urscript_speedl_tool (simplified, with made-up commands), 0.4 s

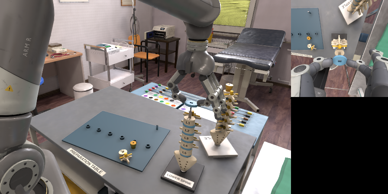R 154 311 605, 1 100 -1, 86 -1 -51, 36, tips 0 -30 158, 30 97 176, 0 29 160, -30 96 176. Base. Camera 1405, 0 43 90, 100 -1 0

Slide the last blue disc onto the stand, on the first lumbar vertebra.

speedl(in_tool([0.001, 0.001, 0.041, 0.00, -0.02, -0.02]), a=5)
rq_move(219)
set_thumb([0.000, 0.000, 0.000])
set_index([0.000, 0.000, 0.000])
set_middle([0.000, 0.000, 0.000])
set_ring([0.000, 0.000, 0.000])
set_base([0.000, 0.000, 0.000])
